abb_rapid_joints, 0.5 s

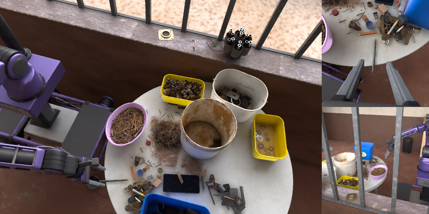R joints 93 68 73 115 107 -42 -5, 455 -247 97, 39 14 -91, 33 -94 -1, 50. Torso joints 63. Camera 702 -394 1042, -11 47 -88, 96 28 3
MoveAbsJ [92.8,67.8,73.4,115.3,107.0,-41.8,-4.8], vmax, fine, tool0;
g_MoveTo 50.0;
Set_torso [63.0];

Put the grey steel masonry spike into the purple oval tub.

MoveAbsJ [89.3,69.6,69.2,114.3,103.0,-38.9,-2.3], vmax, fine, tool0;
g_MoveTo 20.3;
